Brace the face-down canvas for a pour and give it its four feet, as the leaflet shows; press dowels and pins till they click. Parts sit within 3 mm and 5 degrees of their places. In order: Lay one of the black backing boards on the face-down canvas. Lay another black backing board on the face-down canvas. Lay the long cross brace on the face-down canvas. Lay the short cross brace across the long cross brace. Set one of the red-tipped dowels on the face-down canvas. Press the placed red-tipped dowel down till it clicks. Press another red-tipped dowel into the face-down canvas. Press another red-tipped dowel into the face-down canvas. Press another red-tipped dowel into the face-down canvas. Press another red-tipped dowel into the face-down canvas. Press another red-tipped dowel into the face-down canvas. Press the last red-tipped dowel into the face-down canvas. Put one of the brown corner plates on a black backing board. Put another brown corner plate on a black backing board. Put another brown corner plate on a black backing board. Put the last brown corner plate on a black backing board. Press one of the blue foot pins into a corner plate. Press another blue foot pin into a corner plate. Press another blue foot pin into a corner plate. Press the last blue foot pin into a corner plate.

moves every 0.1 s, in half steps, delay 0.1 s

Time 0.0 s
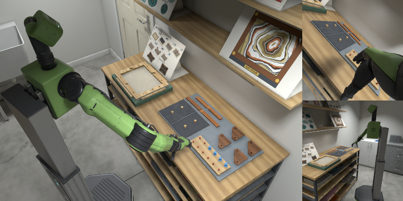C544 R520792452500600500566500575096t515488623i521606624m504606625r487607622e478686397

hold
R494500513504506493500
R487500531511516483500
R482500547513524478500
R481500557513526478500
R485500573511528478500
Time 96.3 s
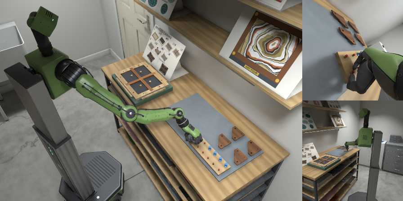C544 R544817482496596473591492459008t517530607i518563608m506543574r490540566e454751488

R502500498
hold
hold
Rt500504500i500495500
Rt500505500
Ri501494500
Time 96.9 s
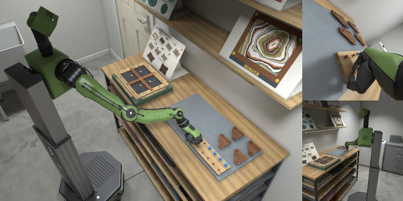C544 R545817482496596473591492459005t517532607i518561608m506543574r490540566e454750488

R500500500i501494500
Rt500501500i501494500
Rt500502500i500494499
Rt500500498i500498498
Rt501503497i501497497m500500497r500500498
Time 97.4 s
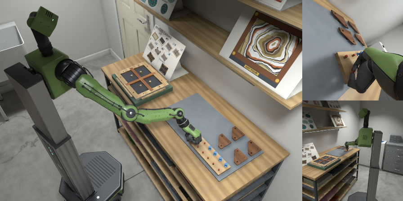C544 R545817482496596473591492459000t517535607i519554609m506543574r490540566e454750488

Rt501506495i501494495r500500497
Rm500500497r500500497
R500498500t500507497i501493497m500500497r500500497
R500488500498500500500m500500497r500500497
R500474502496500499500m500500497r500500497
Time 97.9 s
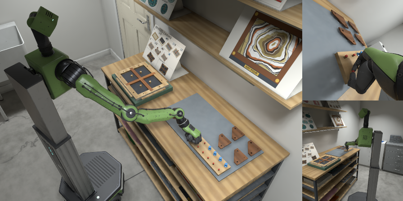C544 R545816482496596473591492459000t517536605i519553607m507543570r490540562e454750488

R500460502494500497500t501507497m500500497r500500497
R499452506492498497500
R499456534494488499500m500500497r500501497
R499466566498478502500
R497482591499472504500m500500497
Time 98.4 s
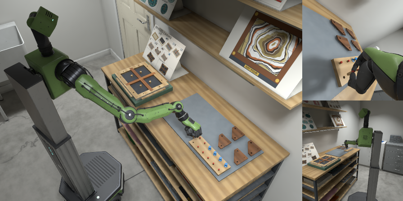C544 R545806487500595468593489465000t517536605i519553608m507544566r490541558e453750484

R497494603503468505500m500501498r500501499
R495498606504466503500
R491496606504464503500
R489496605502466502500m500501499r500501499
R487496607504466503500
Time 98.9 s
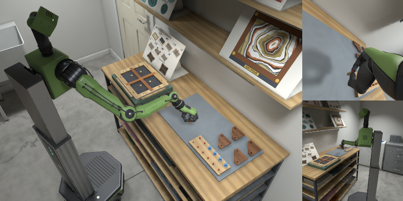C544 R544804515506595470600492496000t517536605i519553608m507544563r490542556e452754491

R483496607504468501500
R479496604502468500500
R477496604502468502500
R475496604502470502500
R473494603502470500500
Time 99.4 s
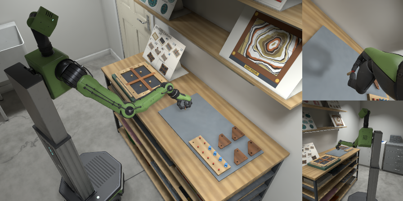C544 R539802543513596475596494526000t517536605i519553608m507545563r490543556e449759504

R471494603502470500500
R467492602502470500500
R465492600502472500500
R464492600502472500500
R462492600502472500500
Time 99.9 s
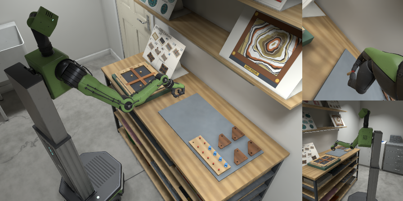C544 R531800571519596481585493552000t517536605i519553608m507545563r490543556e446762518

R460490599502472500500
R458490597502472500500
R454490596502472500500
R452488596500472500500
R450488594500472500500
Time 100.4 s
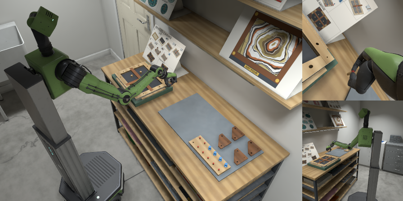C544 R520798598523596487569493572000t517536605i519553608m507545563r490543556e441761534

R449490592502474500500
R447494589502474500500
R448502581500476498500
R460520557500482500500
R475532533500490500500
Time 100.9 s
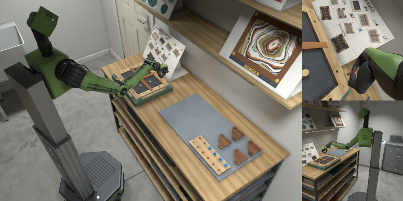C544 R506798622526596493548493587000t517536605i519553608m507545563r490543556e434758550

R488524514
hold
hold
hold
hold
hold
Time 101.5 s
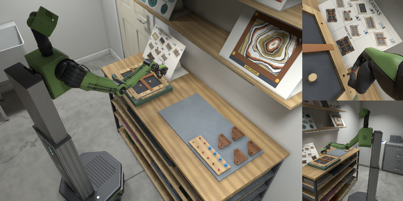C544 R504801624526596494547492588000t517536606i519553608m507545563r490543556e433758550

R500508500504506503500
R500516498507510505500
R500518498505508505500
R500514500
R502510500
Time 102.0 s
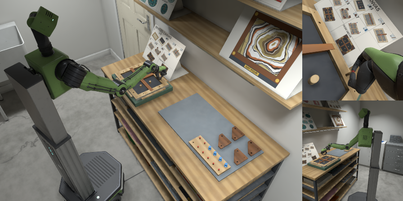C544 R504804624523597496552491585000t517536606i519553608m507545563r490543556e433758550

R500508500
R500506500
R500508500
hold
hold
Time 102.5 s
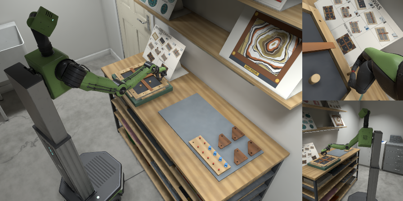C544 R504806624523597496551491585000t517536605i519553608m507545563r490543556e433758550

R500508498t502509496i502491495m500500501r500500501
R501510496t503516492i504485490m500499501
R501514496t504521488i505481486
R501518496t504521487
R501522496t504522487i505480485m500500499
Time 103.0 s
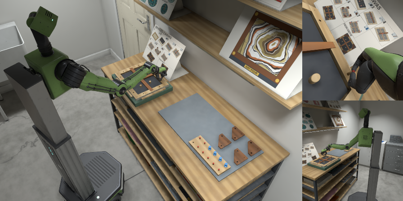C544 R505806624524597497552490585000t517536605i519553607m507544564r490543556e433758550

R503526496m500501499r500500499
R501530494498502502500
R501534494
R501536494
R501532494
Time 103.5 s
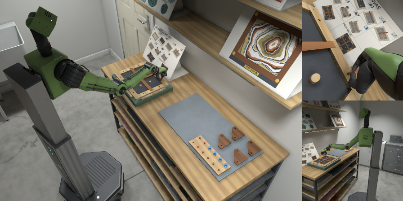C544 R505806624524597498552489585000t517537604i519554607m507545563r490543556e434758550

R500518498t503518490i504483488
R502492500t503518489i504482487
R500490500500500498500t503519488i504482486
Rt503520487
R500498500500500500500
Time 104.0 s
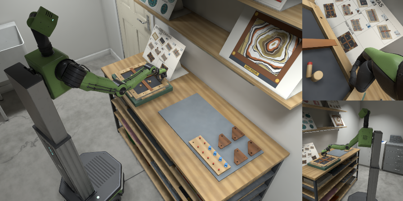C544 R505809623523597497552490585000t517541605i520549607m507545563r490543556e433758550

Rt504520486
R500500500t503519487i504483486r500501500
Rt502514490i503487489m500501498r500501498
Rt502509494i503491493m500501497
Rt501505496i502496496r500501498
Rt501499499i501501499m500501498r500501498
